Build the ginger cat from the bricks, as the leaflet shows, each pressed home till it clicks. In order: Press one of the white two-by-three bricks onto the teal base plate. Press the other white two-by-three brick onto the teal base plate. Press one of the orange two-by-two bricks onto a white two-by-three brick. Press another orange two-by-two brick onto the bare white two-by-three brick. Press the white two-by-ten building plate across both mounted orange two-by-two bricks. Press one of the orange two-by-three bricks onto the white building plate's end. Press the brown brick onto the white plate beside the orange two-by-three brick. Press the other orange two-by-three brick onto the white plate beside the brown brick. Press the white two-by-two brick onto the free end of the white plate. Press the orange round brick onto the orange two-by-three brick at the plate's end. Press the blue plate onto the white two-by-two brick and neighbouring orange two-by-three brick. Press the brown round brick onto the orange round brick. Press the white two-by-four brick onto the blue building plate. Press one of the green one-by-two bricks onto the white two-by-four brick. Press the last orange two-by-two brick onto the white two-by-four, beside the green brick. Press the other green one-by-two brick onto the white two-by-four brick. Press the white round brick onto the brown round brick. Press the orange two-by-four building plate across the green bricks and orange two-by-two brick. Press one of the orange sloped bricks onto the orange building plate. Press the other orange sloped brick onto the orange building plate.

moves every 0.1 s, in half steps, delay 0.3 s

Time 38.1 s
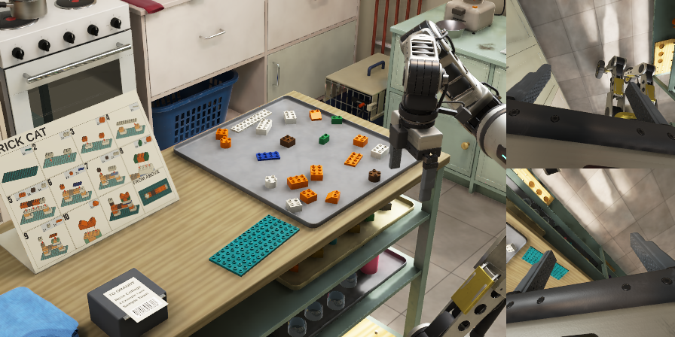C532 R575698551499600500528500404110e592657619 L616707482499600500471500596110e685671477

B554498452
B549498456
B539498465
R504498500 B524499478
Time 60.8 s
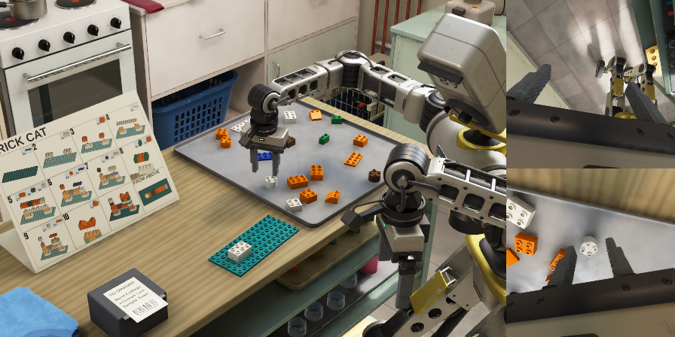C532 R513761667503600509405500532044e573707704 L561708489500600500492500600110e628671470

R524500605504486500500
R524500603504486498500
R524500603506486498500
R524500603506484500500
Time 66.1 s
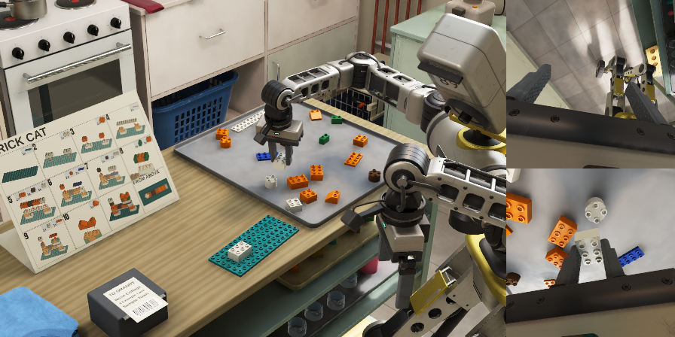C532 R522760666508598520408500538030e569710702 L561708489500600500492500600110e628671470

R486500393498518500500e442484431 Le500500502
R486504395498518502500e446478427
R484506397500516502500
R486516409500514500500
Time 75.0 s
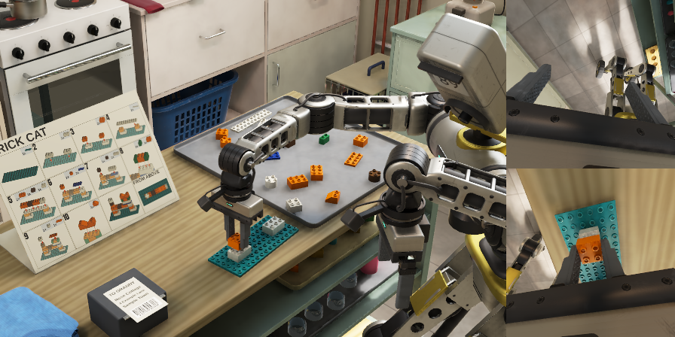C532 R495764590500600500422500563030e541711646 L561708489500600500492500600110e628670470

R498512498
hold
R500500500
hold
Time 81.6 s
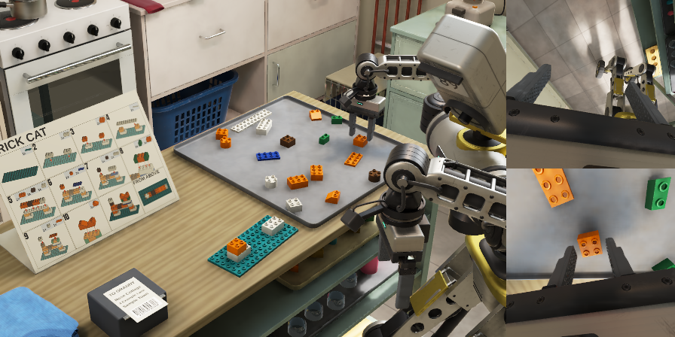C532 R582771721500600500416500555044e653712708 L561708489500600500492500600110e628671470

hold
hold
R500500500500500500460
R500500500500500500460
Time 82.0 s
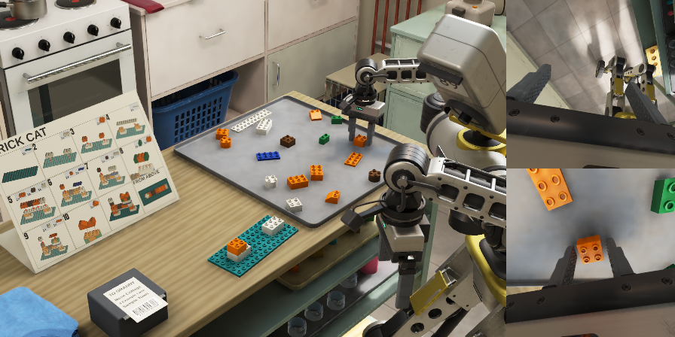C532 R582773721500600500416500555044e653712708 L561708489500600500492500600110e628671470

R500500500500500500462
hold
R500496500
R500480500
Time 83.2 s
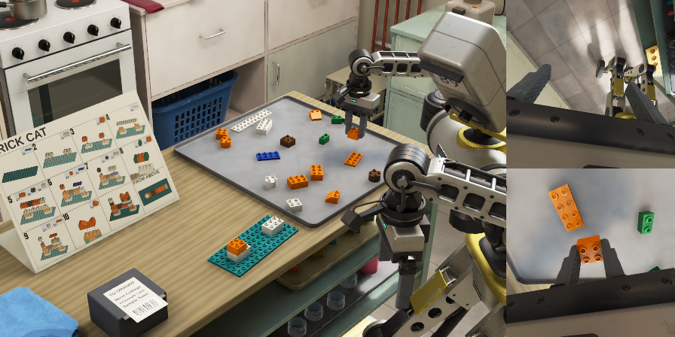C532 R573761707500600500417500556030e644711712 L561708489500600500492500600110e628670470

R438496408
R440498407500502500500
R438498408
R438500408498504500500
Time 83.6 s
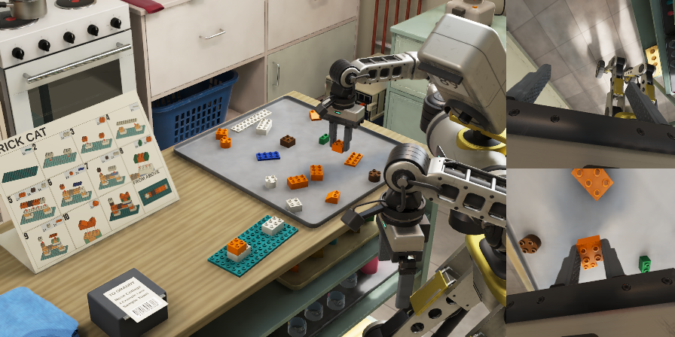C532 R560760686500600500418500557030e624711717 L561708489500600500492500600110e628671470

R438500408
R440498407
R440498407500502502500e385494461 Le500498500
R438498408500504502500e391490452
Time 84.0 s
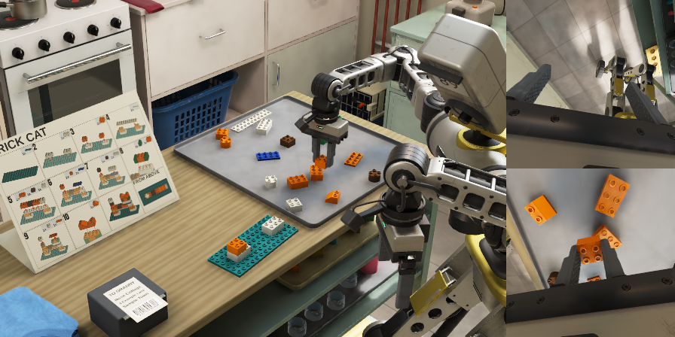C532 R547760665501600500419501559030e598711716 L561708489500600500492500600110e628671470

R438498410
R438500410500502500500
R438500408
R440500407498502502500
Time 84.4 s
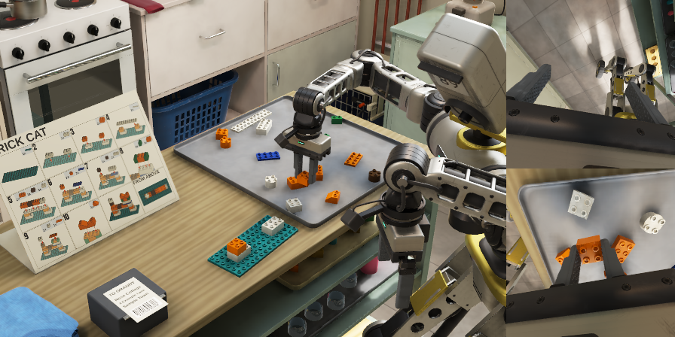C532 R534760645500600500420500560030e573709705 L561708489500600500492500600110e628670470

R443500411498502502500
R451504425
R462512440500502500500
R474520462
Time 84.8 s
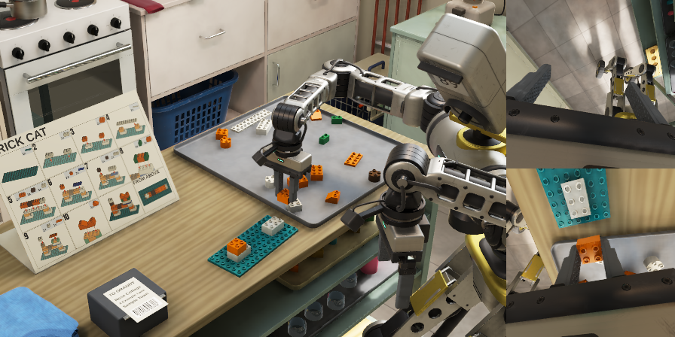C532 R521760624500600500421500562030e555710688 L561708489500600500492500600110e628670470

R485522479
R493514490
hold
hold
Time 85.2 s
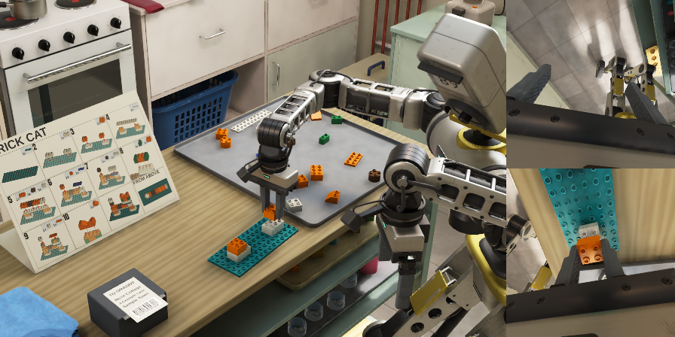C532 R515763615501600500422500562030e549711678 L561708489500600500492500600110e628670470

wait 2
R498508502
R496514502
R498512502
R500504500
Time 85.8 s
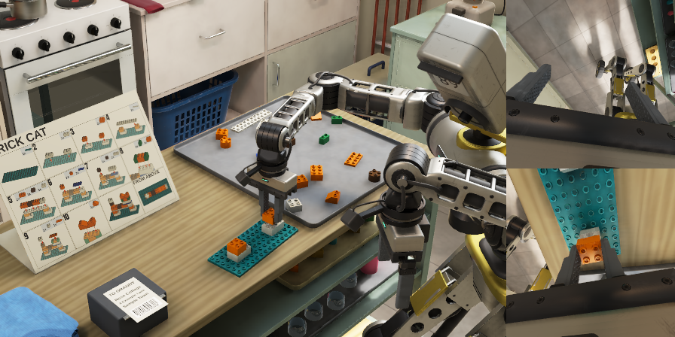C532 R515764614500600500422500562030e549712678 L561708489500600500492500600110e628670470

hold
hold
hold
R500502498
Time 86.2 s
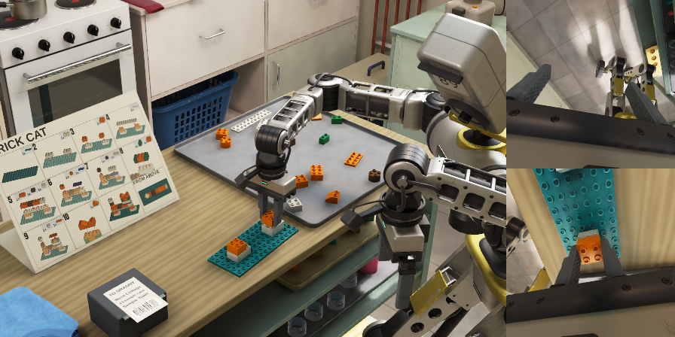C532 R514766614500600500422500562030e549712678 L561708489500600500492500600110e628670470

R500504498
R500508500
R500510500
R500516502
R500522502
R500528502
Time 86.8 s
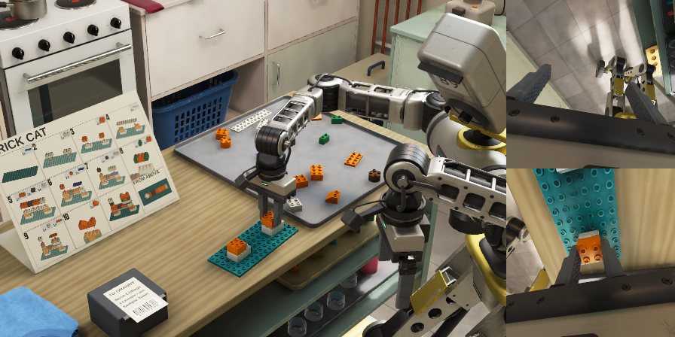C532 R514766614500600500422500562030e549713677 L561708489500600500492500600110e628670470

R500532502
R500538502
hold
hold
R500542502e504508508
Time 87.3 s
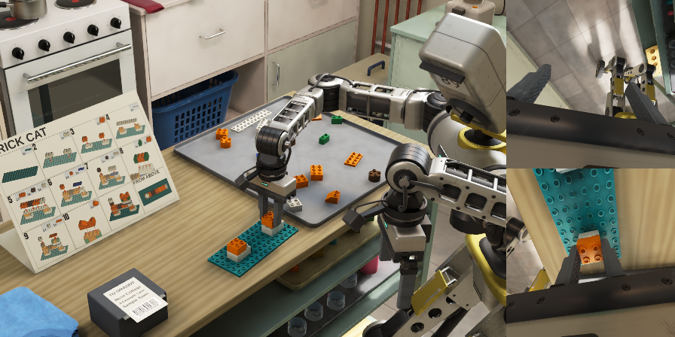C532 R514767614500600501422499562030e549713677 L561708488500600500492500600110e628670470

R500546502e504510508
Re504520506
hold
hold
hold
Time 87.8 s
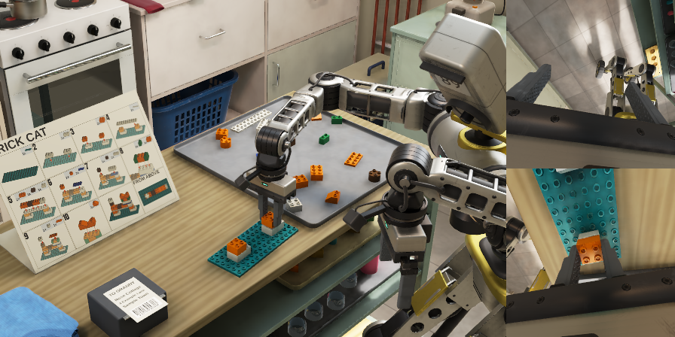C532 R514767614500600500422499562030e549712677 L561708488500600500492500600110e628670470

R500518502
R500504500498502498510
R500500500
hold
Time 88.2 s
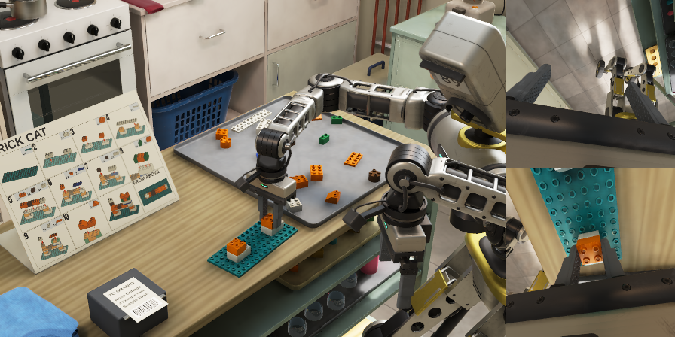C532 R514768614500600501422499562030e549713677 L561708488500600500492500600110e628670470

hold
R500496500
R500482500
R500466502
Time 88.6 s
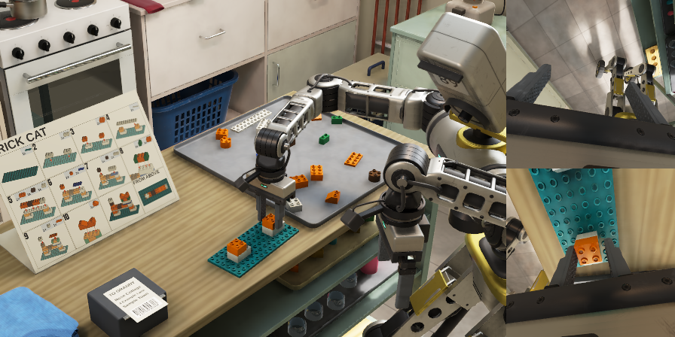C532 R514768614500600500422500563040e549713677 L561708489500600500492500600110e628670470

R499454516498504502500
R498452538496510504500
R498466566494518506500
R497484590494524506500
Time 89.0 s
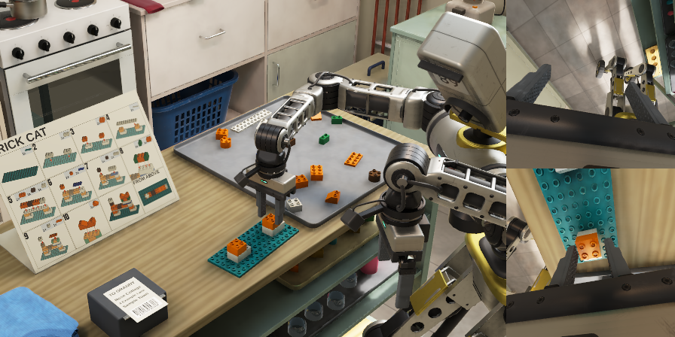C532 R514763615500600500422500563040e550710679 L561708489500600500492500600110e628670470

R494496601492526508500
R494504603492528508500
R496506602493528510500
R496506602495528510500
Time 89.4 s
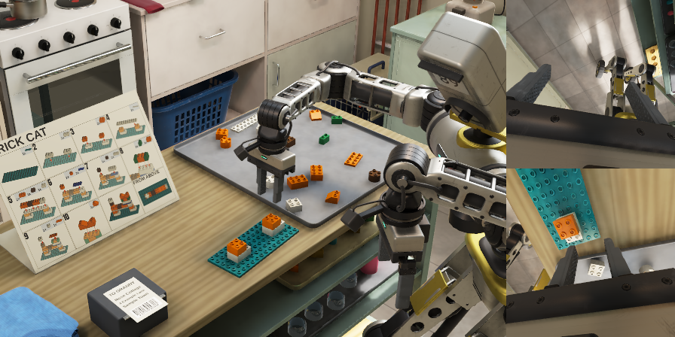C532 R513756631495600495433500574040e560709694 L561708489500600500492500600110e628670470

R494504603495528510500
R494504603495526510500
R496506602495526510500
R496506602497528510500
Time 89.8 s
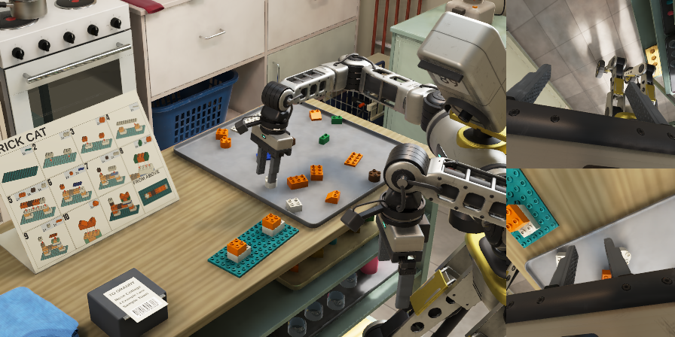C532 R512757653486599492450500587040e575710706 L561708489500600500492500600110e628670470

R494504605497528512500
R494504605499528512500
R494504605499528512500
R494504605499526512500
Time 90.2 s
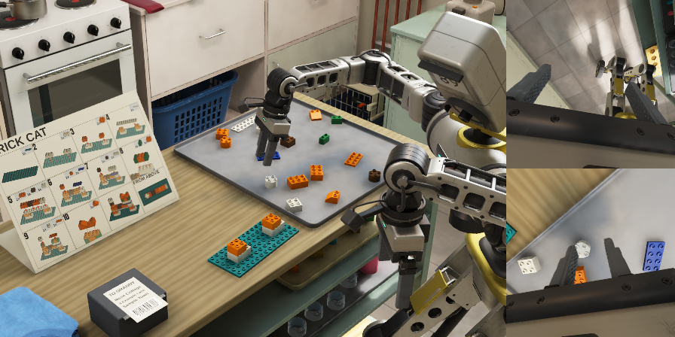C532 R510758676476597492469500595040e589711713 L561708489500600500492500600110e628670470

R494504605499526512500
R494504605499528512500
R496504606501528512500
R496504606503528512500
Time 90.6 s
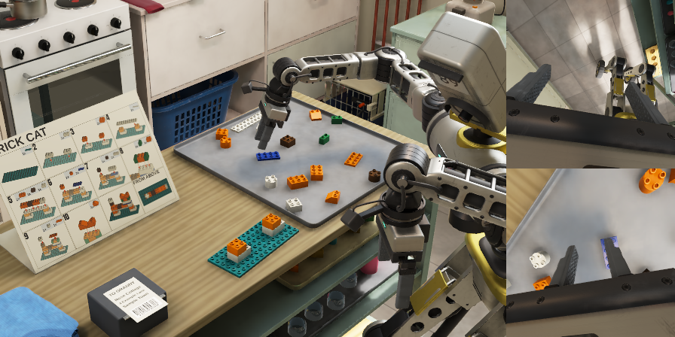C532 R508759699466594496489500599040e599711716 L561708489500600500492500600110e628670470

R496504606503528512500
R496506602503526512500
R496508592503524512500
R497514576503520510500
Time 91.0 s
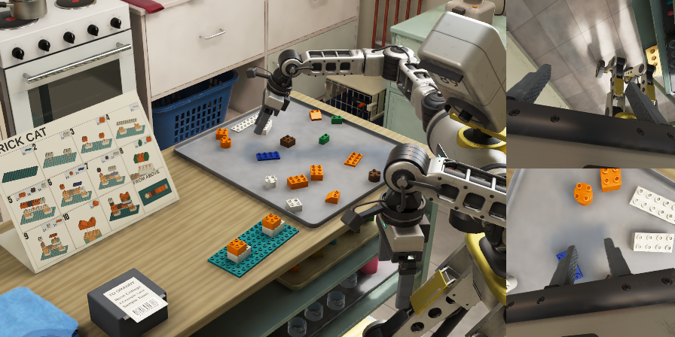C532 R507760723458591504511500599040e603710717 L561708489500600500492500600110e628670470

R497522552502514506500
R498526530502508504500
R501518514
hold
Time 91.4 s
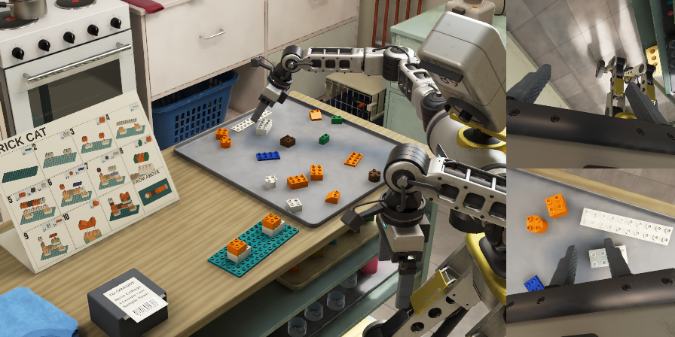C532 R506762742453587513527500596040e602711717 L561708489500600500492500600110e628670470

hold
hold
R498514500
R498526502
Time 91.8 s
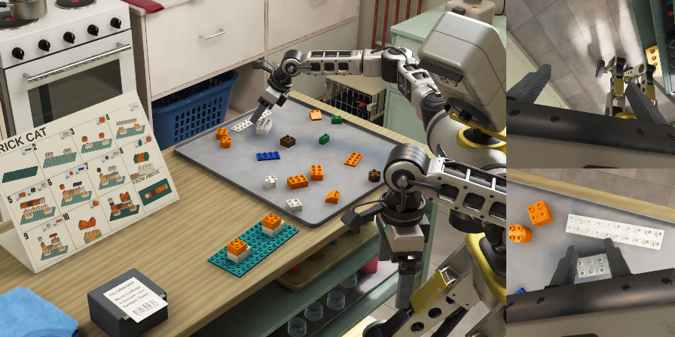C532 R506765744452586515529500596040e602711717 L561708489500600500492500600110e628670470

R498524500500500498500
R500510500
R508504500
R518502499
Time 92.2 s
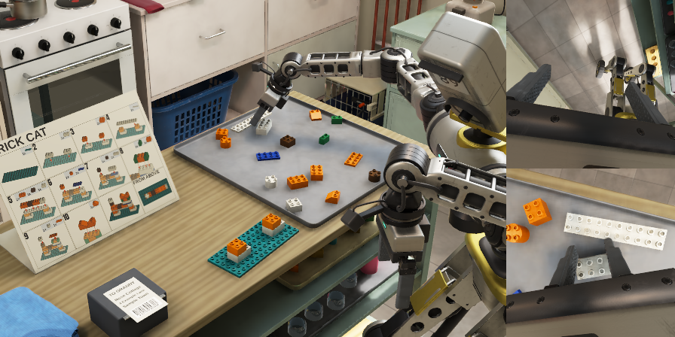C532 R506769745452587515529500596040e601712717 L561708489500600500492500600110e628670470

R528500498
R538500500
R544500499
R550500497
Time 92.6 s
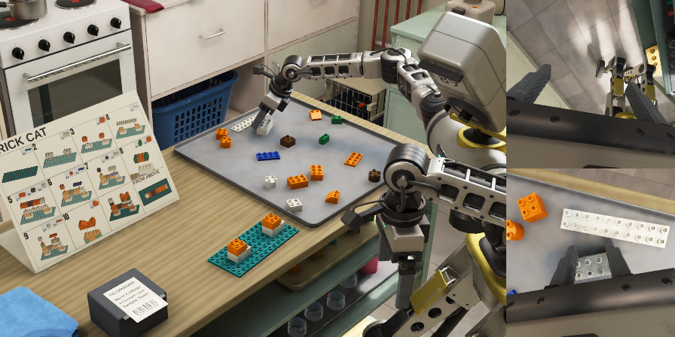C532 R508770744452587515529500596040e604711717 L561708489500600500492500600110e628670470

R552500497
R550500499
R546500499
R540500498
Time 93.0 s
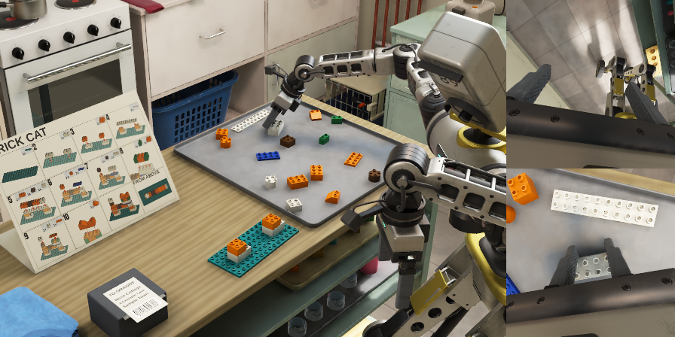C532 R518770744453587515529500596040e614707718 L561708489500600500492500600110e628670470

R532500498
R522500501500502500500
R494498508500508500500
R463496518500514500500
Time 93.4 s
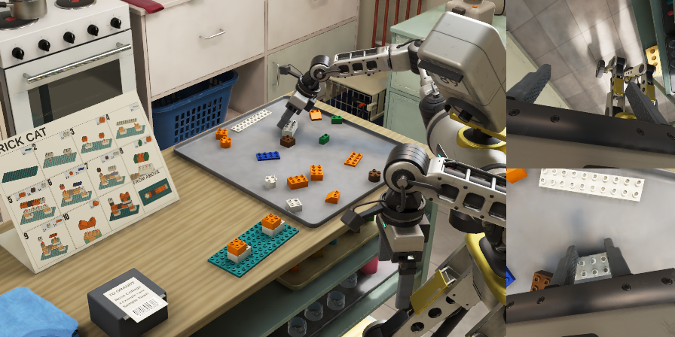C532 R528770744452587515529500596040e622704717 L561708489500600500492500600110e628670470

R436492528500522500500
R420490537500530500500
R414494537500534500500
R418498535500534500500
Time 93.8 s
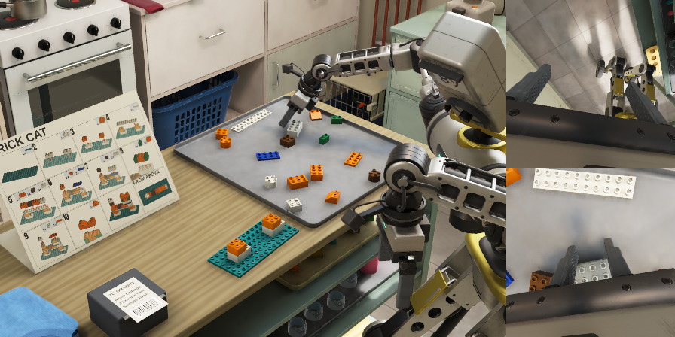C532 R524769747454587518537500593040e615706718 L561708489500600500492500600110e628670470

R436506528500530500500
R455514521502522500500
R477516511502512500500
R494516504
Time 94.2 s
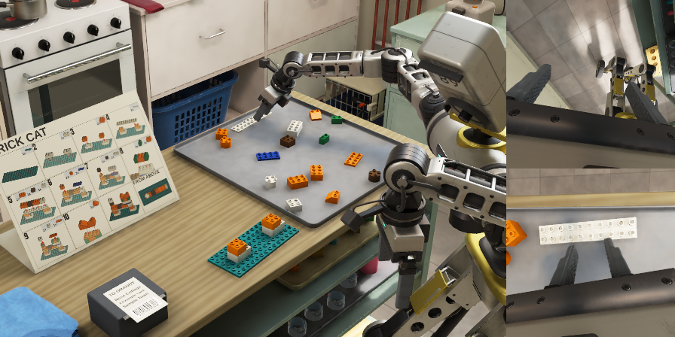C532 R506768754460587528558501581040e595714715 L561708489500600500492500600110e628670470

R504510500
R508504494
R515502483
R523502475500500500500
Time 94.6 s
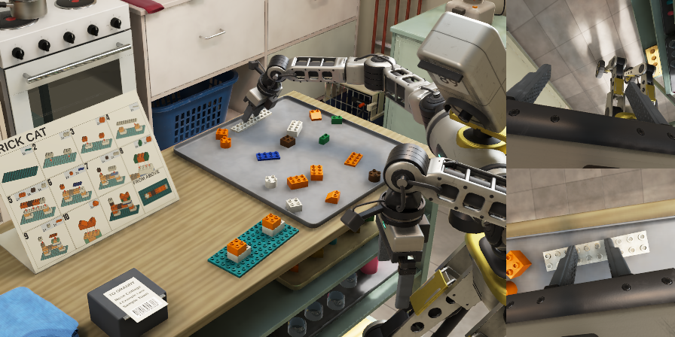C532 R502771756462587532564500577040e591716713 L561708489500600500492500600110e628670470

R530502468
R532502464
R534502462
R534502462
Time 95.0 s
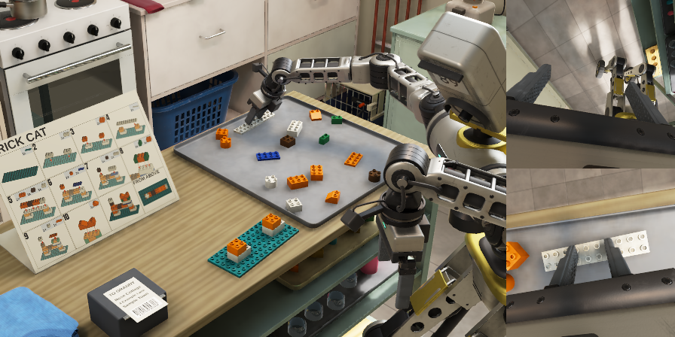C532 R506771752462587532564500577040e597714716 L561708489500600500492500600110e628670470

R528502468
R519502477
R509502487
hold
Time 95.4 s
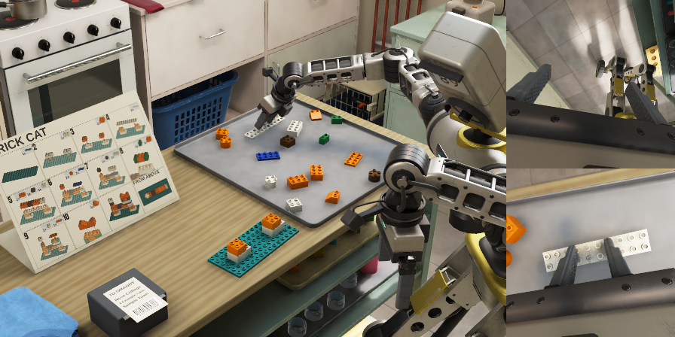C532 R513771744462587532564500577040e606710717 L561708489500600500492500600110e628670470

hold
hold
R500486502498498500500
R500468500498492498500
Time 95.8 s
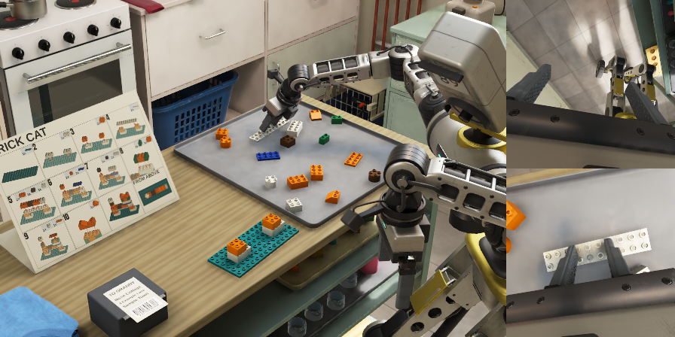C532 R515771741462587532564500577040e607710718 L561708489500600500492500600110e628670470

R498464500496480496500
R496474498494470492504
R498484498493466490500
R498490496495466490500
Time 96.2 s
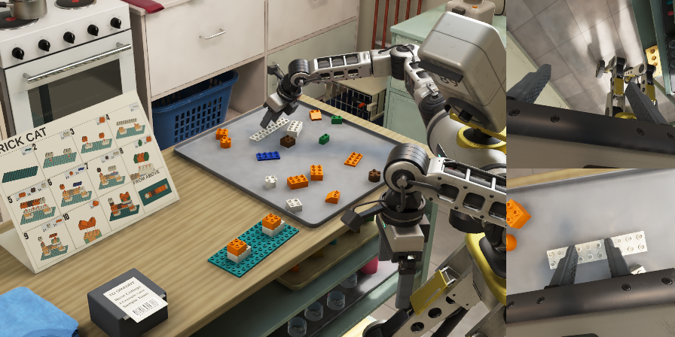C532 R515766741461588528558500581040e608709718 L561708489500600500492500600110e628670470

R500494498495466490500
R500496498495466490500
R500498498497466490500
R500498498497464488500
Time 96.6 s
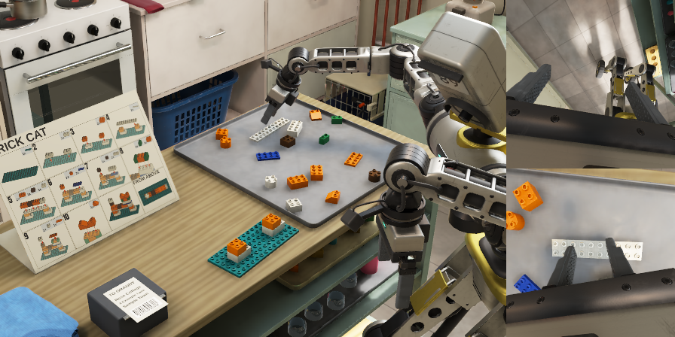C532 R515764741463592514536500593044e606709717 L561708489500600500492500600110e628670470

R502500498497464488500
R502500498499466490500
R502500498501466490500
R502500500501466488500
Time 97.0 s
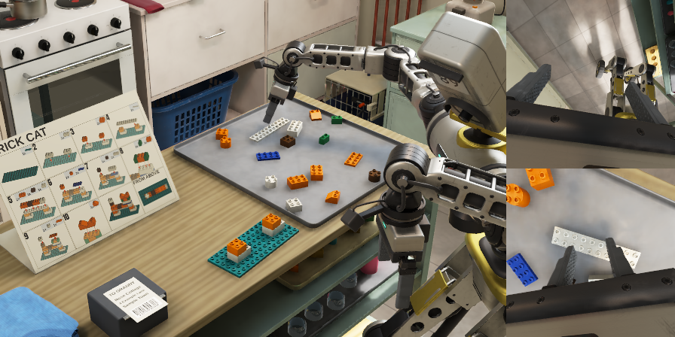C532 R515763740468595502510501600044e602711717 L561708489500600500492500600110e628670470

R502502500501466488500
R502502500501466488500e470500494
R502500502503466488500
R502500502503466490500
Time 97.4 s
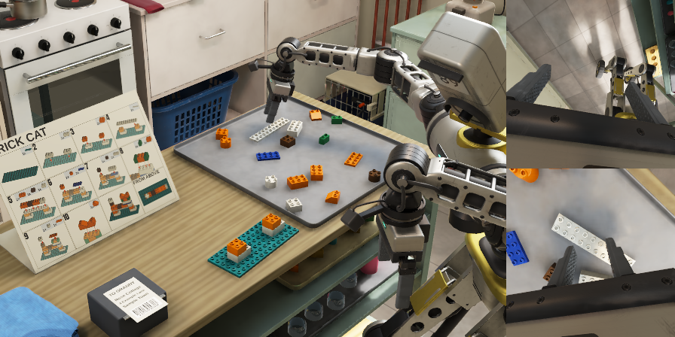C532 R516763740476597496484500599044e596713715 L561708489500600500492500600110e628670470

R502502500503466490500
R502502502505466490500
R502502502505464490500
R502502502505464490500
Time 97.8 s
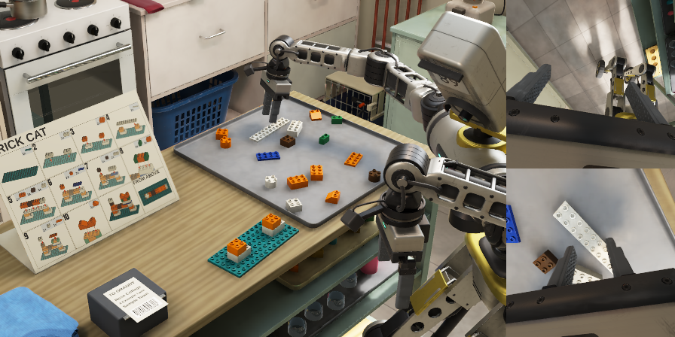C532 R516764740486599493459500591044e589713713 L561708489500600500492500600110e628670470

R502504504508466492500
R502506504508466492500
R502510502508468492500
R500514504508472494500
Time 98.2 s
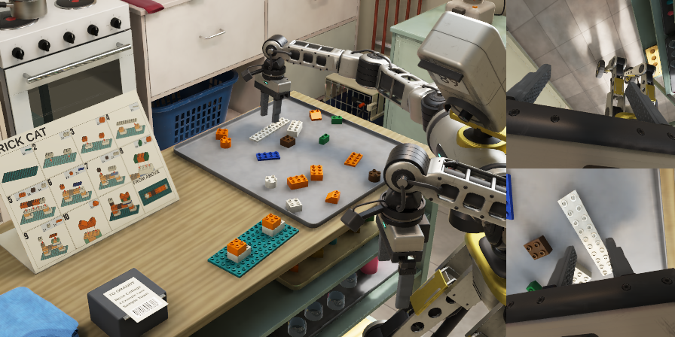C532 R517764741495600496436500577044e584713711 L561708489500600500492500600110e628670470

R500510502504482496500
hold
hold
R502520500
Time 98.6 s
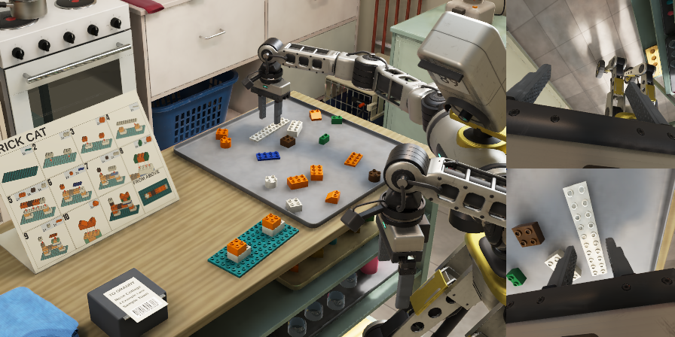C532 R517766741500600500422500562044e582714710 L561708489500600500492500600110e628670470

R502540498502502502500
R502540500
R500524500
R498512498
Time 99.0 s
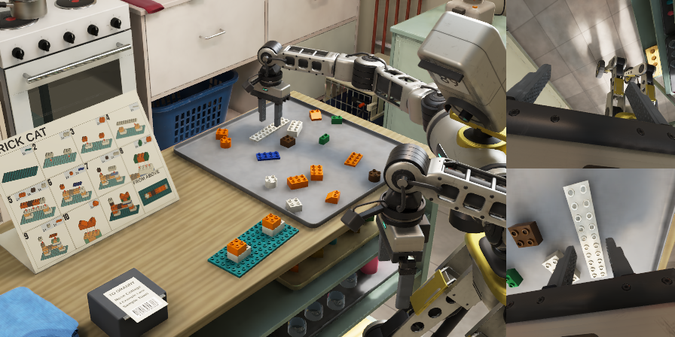C532 R517771741500600500422500562044e582715710 L561708489500600500492500600110e628670470

hold
hold
hold
R500500502500500500460
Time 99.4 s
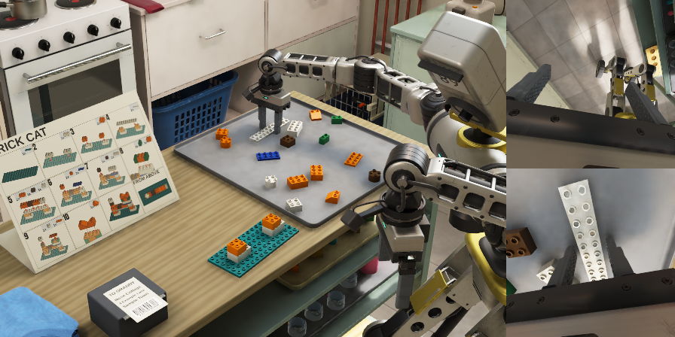C532 R517774741500600500422499562044e583716710 L561708489500600500492500600110e628670470

R500500502500500500460
R500500500500500500469
hold
R502490500
R502472500
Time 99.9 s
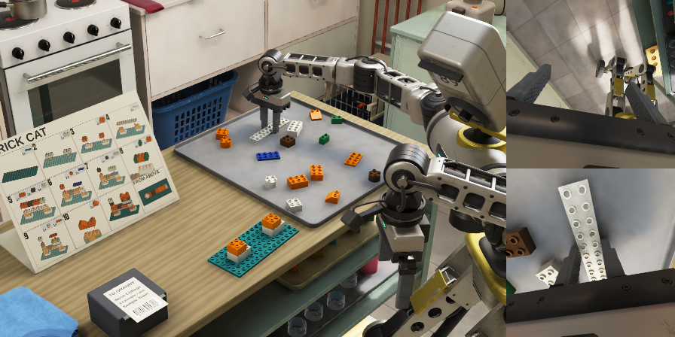C532 R517774741500600500422499562030e582716710 L561708489500600500492500600110e628670470

R499456490
R496448472
R493452448
R491466420
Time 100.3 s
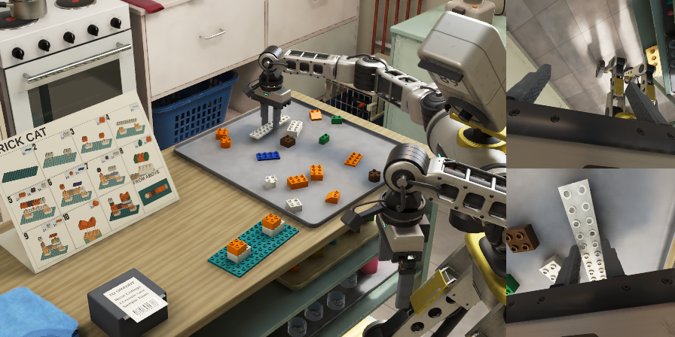C532 R517769740500600500422499562030e583714711 L561708489500600500492500600110e628670470

R488480403498500498500
R490490396
R488494395e498496500
R488496395e490494497
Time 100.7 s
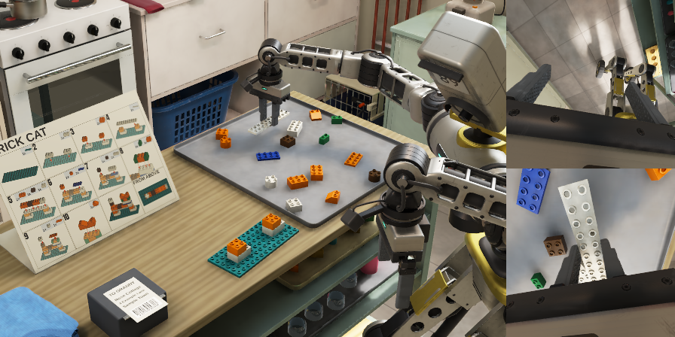C532 R516761725500600501422499562030e587713712 L561708489500600500492500600110e628670470

R488494397
R488494397
R488494397
R490496394
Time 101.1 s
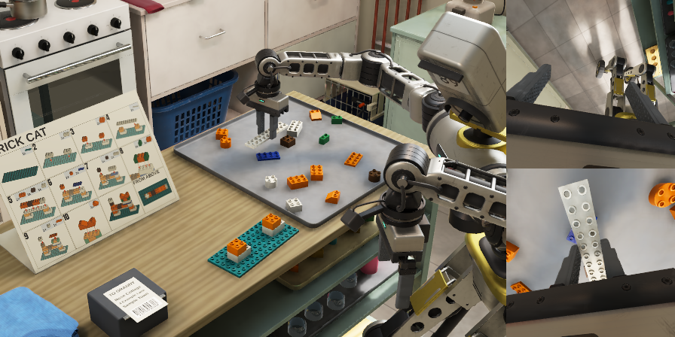C532 R514760701500600500422500562030e585712711 L561708489500600500492500600110e628670470

R488496395
R488494397
R488494397
R488494397
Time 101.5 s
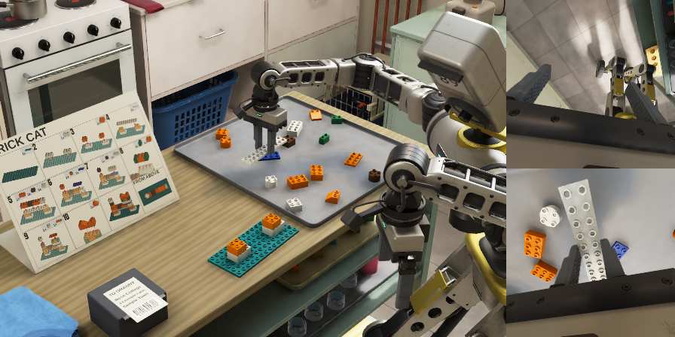C532 R511759678500600500422500562030e577713707 L561708489500600500492500600110e628670470

R488494397
R488494397e447498453
R488496397e447492449
R488496397e446496441
